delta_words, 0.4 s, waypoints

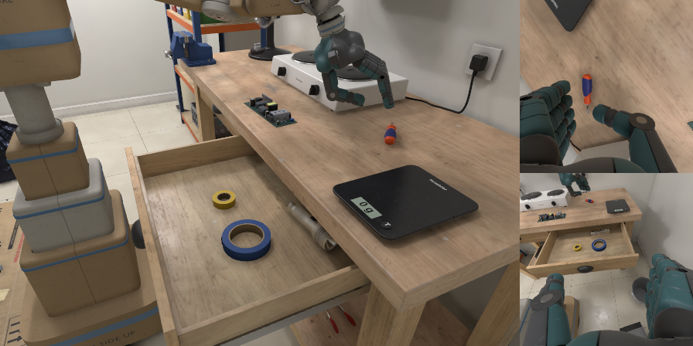R -420 231 369, 77 57 30, 31 9 -95, 156, tips 0 -96 181, 43 93 184, 14 93 184, -14 93 184, -43 93 184. L 238 314 822, 39 91 -11, -88 41 23, 40, tips 0 -10 166, 43 -76 184, 14 -76 184, -14 -76 184, -43 -76 184. Camera 564, -1 54 84, 100 1 0

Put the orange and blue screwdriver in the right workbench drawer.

R right 0 L right 12 down 14 near 1 tipright 1 close 2t500498499
